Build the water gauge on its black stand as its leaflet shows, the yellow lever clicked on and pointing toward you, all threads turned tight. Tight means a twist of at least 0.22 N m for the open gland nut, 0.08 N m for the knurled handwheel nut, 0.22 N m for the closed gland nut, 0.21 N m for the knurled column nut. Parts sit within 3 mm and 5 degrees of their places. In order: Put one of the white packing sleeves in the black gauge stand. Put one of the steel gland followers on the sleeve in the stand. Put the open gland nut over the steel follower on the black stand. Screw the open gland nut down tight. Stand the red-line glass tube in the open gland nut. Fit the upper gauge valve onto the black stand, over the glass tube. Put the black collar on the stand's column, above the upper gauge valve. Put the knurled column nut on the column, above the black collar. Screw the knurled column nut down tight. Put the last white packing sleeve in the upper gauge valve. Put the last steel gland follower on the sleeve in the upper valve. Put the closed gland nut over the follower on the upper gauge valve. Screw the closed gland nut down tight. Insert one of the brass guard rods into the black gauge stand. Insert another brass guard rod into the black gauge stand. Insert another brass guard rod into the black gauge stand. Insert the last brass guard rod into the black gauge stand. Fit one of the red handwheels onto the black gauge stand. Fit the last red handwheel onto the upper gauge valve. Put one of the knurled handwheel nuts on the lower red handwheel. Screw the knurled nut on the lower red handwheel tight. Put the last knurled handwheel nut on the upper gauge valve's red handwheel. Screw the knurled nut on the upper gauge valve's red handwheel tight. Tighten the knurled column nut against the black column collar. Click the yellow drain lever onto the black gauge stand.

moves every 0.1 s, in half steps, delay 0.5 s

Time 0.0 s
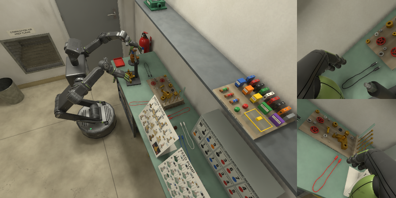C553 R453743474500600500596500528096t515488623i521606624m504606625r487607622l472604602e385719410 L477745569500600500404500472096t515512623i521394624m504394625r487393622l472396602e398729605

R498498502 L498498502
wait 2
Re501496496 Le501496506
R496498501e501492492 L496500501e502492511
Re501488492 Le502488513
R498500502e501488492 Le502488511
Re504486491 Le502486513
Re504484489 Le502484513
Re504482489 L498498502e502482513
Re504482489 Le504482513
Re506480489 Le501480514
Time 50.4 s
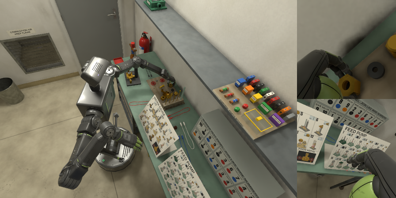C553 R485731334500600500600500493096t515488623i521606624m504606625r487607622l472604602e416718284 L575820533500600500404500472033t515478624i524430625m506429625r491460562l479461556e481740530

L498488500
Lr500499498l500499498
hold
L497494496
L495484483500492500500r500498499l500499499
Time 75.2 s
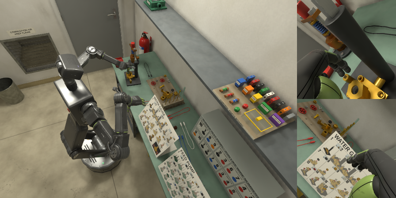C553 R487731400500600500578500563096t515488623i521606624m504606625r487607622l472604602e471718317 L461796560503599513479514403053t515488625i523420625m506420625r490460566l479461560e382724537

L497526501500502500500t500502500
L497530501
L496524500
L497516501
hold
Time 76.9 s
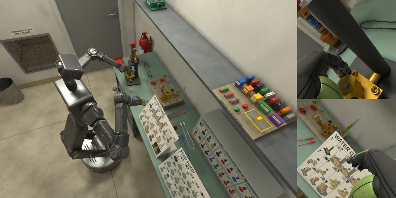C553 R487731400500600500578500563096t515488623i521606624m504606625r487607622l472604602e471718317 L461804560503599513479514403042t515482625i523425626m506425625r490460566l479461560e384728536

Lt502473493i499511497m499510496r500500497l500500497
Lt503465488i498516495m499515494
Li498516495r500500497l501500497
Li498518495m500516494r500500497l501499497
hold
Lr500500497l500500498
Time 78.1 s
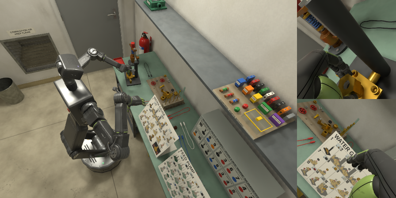C553 R487731400500600500578500563096t515488623i521606624m504606625r487607622l472604602e471718317 L461804560503599513479513403032t515477624i524430625m507430625r491460560l479460554e384728536

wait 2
L496496502501540498500t504467488r500499499l500500499
L496496502501572498500
L494496501500552500500
L497496501500520500500
hold
L498496499
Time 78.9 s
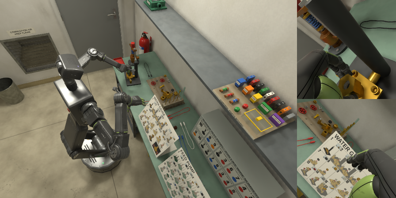C553 R487731400500600500578500563096t515488623i521606624m504606625r487607622l472604602e471718317 L461804560503599513475513404032t515478624i523431625m507430625r490458557l478458551e380727538

L497496501501508498500t501466488r500499500
L497498501501540498500e472486506
L496496502501566498500
L496496502501550498500
L496496502501520498500
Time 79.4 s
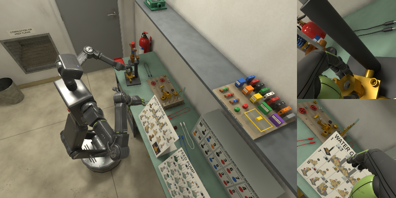C553 R487731400500600500578500563096t515488623i521606624m504606625r487607622l472604602e471718317 L461804560507599511447513416032t517478624i524430625m507431625r490458556l478458551e374726540

hold
Lt500467489
Lt499474492i499513496m499511496
Lt500491498i500505499m500504499
Lt500501500i500499500m500499500
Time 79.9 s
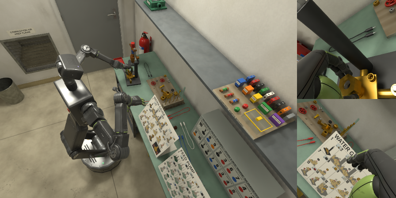C553 R487731400500600500578500563096t515488623i521606624m504606625r487607622l472604602e470718317 L461804560511599508422514440032t517478624i523430625m507431625r490457556l478458551e368723541

Lt500503500i500497500m500497500
L498496499500500500500t500504500i500495500m500495500
L498498499t498509500i500489500m500489500r500502503l501501504
Lt498508500i500492500m500492500r500501503l500501503
Lt498504500r500502507l501502506
Lm500499500r500501504l500501503
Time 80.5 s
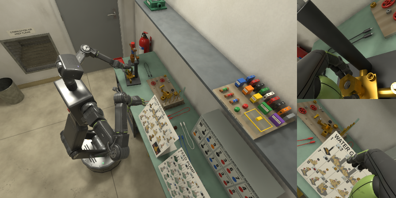C553 R487731400500600500578500563096t515488623i521606624m504606625r487607622l472604602e471718317 L461803560511599509421514440035t518480624i524429626m507430625r490457556l478458551e367723541

hold
Lt499499500r500500502l500500502
L498498499500494500500
L498498499500488500500r500500502
Lr500500502l501500502
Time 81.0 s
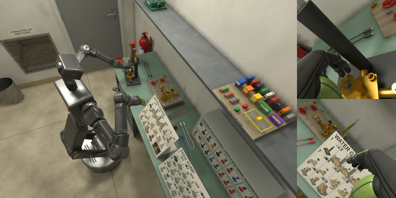C553 R487731400500600500578500563096t515488623i521606624m504606625r487607622l472604602e471718317 L461803560511599509421514440053t516488624i524419625m506420625r490459561l478460555e368723541

hold
hold
Lr500501501
hold
L496500500
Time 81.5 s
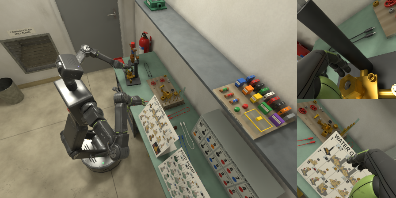C553 R487731400500600500578500563096t515488623i521606624m504606625r487607622l472604602e470718317 L461803560511599509424514436052t515487624i524419625m506420625r490459564l478461558e368724541

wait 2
L498498499
hold
Lt500495500i500505500m500505500
hold
Lt500495500i500505500
Lt500496500i500505500m500505500
Lt500496500i500505500
Lt500496500i500505500m500505500
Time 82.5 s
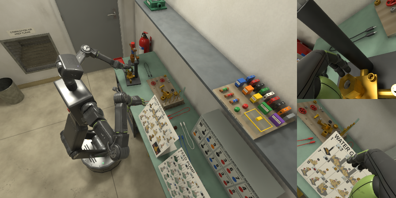C553 R487731400500600500578500563096t515488623i521606624m504606625r487607622l472604602e470718317 L461804560511599509424514436052t515487624i524419625m506420625r490460566l479461559e368724541

Lt500496500i500505500m500505500
Lt500501500i500506500
Lt501488498i499506499m500505499r500500499l500500499
Lt502475493i498511497m499510496r500500497l500500497
Lt503464488i498516495m499514494
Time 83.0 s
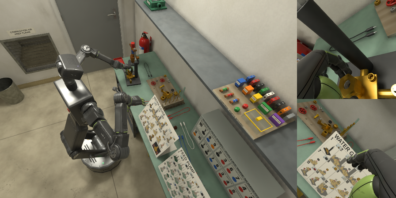C553 R487731400500600500578500563096t515488623i521606624m504606625r487607622l472604602e471718317 L461804560511599509424514436037t515480624i524428625m506428625r490460566l479461559e368724541

Lt503466488r500500497
Lt503466488i498518495m500516494r500500497l501499498
Ll501499498
Lr500500497l501499498
Lr500500497l500500498
hold
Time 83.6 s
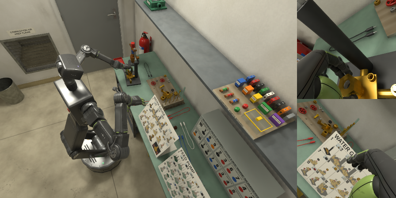C553 R487731400500600500578500563096t515488623i521606624m504606625r487607622l472604602e471718317 L461804560511599509424514436032t515477624i524430626m506430625r490460562l479460556e368724541

L497498501500514500500r500499497l500500498
L497498501500542500500
L497498498500560500500
L497496501501546498500r499499499l500499499
hold
L498496499
Lt499467488i499519494r500498499l500499499
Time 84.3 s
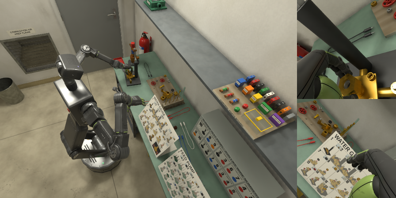C553 R487731400500600500578500563096t515488623i521606624m504606625r487607622l472604602e471718317 L461804560511599507416513447032t516477624i523430626m507430625r491459557l479460553e367722541

hold
hold
L499496497
L500494496
Lt498466488
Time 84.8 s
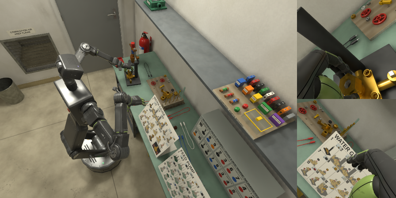C553 R487731400500600500578500563096t515488623i521606624m504606625r487607622l472604602e471718317 L461804560513599505407514465032t518477624i523430626m507431625r490458556l478458552e368718541

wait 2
Lt498477494i499512497m499510497
Lt500495499i500503499m500503499
Lt500501500i500498500m500499500
Lt501503500i500496500m500496500
Lt500505500i500493500m500493500r500501501l500500501
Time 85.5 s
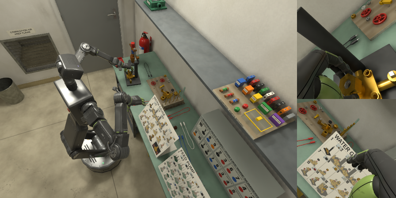C553 R487731401500600500578500563096t515488623i521606624m504606625r487607622l472604602e471718317 L461804560513599505408513464032t517478624i524430626m507431625r490457556l478458551e368718541

Lt499509500i500490500m500489500r500502504l500502503
Lt498507500i500493500m500492500l501503504
Lt498503500i500497500r500501507l500501503
Lr500501505l501502503
Lr500501504l501502503
L497500498500494500500r500500502l501502503
